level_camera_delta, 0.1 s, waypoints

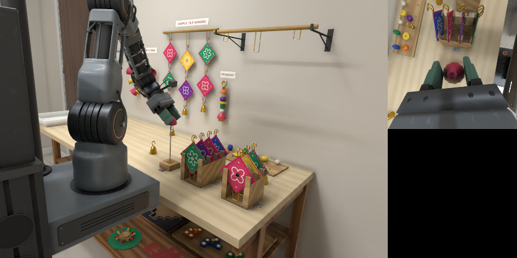R -72 207 930, 62 74 -25, -40 2 -92, 45. Base. Camera 410, 1 25 97, 100 -5 0

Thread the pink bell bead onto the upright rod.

R501500500500500500490 B500500500
